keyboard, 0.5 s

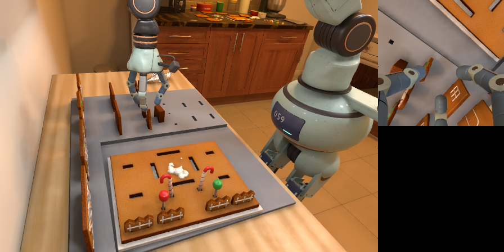R -89 319 591, 3 99 -10, -87 -2 -49, 46, tips 0 -31 147, 27 16 147, -27 15 147. Base. Camera 447, 5 55 83, 100 -10 0

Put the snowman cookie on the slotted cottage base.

> a24 f15 w88 k2 e7 l2
